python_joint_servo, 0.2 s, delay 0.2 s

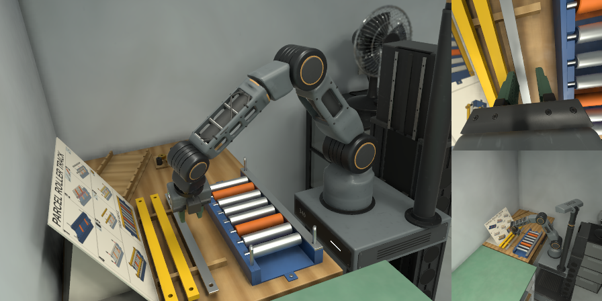R joints -8 28 96 -25 63 -70, 533 -6 74, -1 -37 -93, -100 0 1, 33. Torso joints 398. Base. Camera 691 813 616, -28 -86 -42, -94 34 -8
arm.servo_j([-0.136, 0.481, 1.671, -0.431, 1.091, -1.213])
arm.gripper.move(0.033)
torso.move(0.398)
base.move(0.000, 0.000, 0.000)

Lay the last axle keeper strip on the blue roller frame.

arm.servo_j([-0.131, 0.546, 1.611, -0.437, 1.078, -1.213])
